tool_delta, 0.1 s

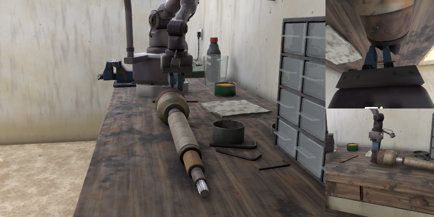R 38 189 1018, -3 100 8, -99 -2 -11, 17. Camera 1169, -1 25 97, 100 2 0

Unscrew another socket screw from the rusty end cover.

R499499502484500500483
